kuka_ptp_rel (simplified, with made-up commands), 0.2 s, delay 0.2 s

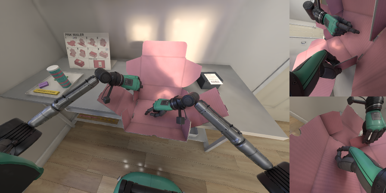R joints 41 30 -47 102 66 -64 -33, 455 11 783, 2 13 -99, 21 97 13, 0, tips 33 78 94, 30 109 122, 5 40 64, -9 37 59, -22 38 54. L joints 43 50 -37 108 70 -53 -68, 568 152 872, 64 3 -77, 0 100 3, 0, tips 15 -41 124, 22 -54 126, 4 -54 125, -12 -48 121, -27 -50 109. Torso joints 215. Base. Head 10 38. Camera 153 15 1264, 67 14 -73, 17 -98 -3

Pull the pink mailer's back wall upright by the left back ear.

R: PTP_REL {A1 0.02, A2 -0.02, A3 0.01, A4 -0.06, A5 0.03, A6 -0.01, A7 -0.04}
L: PTP_REL {A1 -6.23, A2 1.87, A3 1.29, A4 4.34, A5 -9.59, A6 5.51, A7 4.20}
